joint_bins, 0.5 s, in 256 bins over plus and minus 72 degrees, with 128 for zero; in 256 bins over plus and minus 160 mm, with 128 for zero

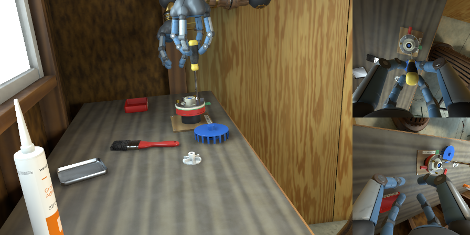R joints 79 68 -83 87 92 -90 -33, 634 -528 1142, 5 42 -91, 77 56 30, 53, tips 0 -36 178, 37 0 179, 0 36 179, -36 0 179. L joints -9 96 -102 76 99 -79 135, 609 -273 1225, 0 0 -100, -62 -78 0, 41, tips 0 31 179, 31 0 179, 0 -30 178, -30 0 179. Torso joints 565. Base. Camera 863 868 1383, -14 -94 -32, -98 18 -9

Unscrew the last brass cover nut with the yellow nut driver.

128 128 128 128 128 128 128 69 128 128 128 128 128 128 128 128 128 128 128 128 129 125 133 128 124 125 38 54 128 128 128 128 128 128 128 128 128 128 128 128 129 128 128 128
